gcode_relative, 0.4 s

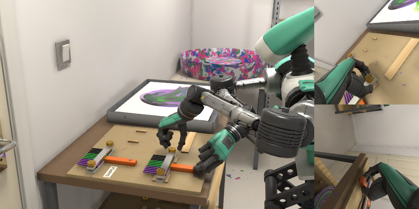R 383 269 32, 76 0 -65, -1 100 0, 17, tips 14 32 123, 23 65 125, 6 63 125, -10 43 56, -22 42 51. L 483 194 59, -1 0 -100, -95 33 1, 32, tips 15 -23 124, 24 -70 126, 6 -71 126, -10 -40 66, -22 -39 60. Base. Camera 243 1273 577, 25 -91 -32, -96 -26 0

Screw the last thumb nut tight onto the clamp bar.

T1 G91 G1 X0.0 Y0.0 Z0.0 A0.0 B0.0 C0.0 S2.4
T1 M100 (thumb) 0.2 -3.3 2.4
T1 M100 (index) 0.9 1.9 1.0
T1 M100 (middle) -0.7 0.5 -0.4
T2 G91 G1 X1.7 Y1.0 Z0.0 A0.1 B-0.2 C46.3 S32.4
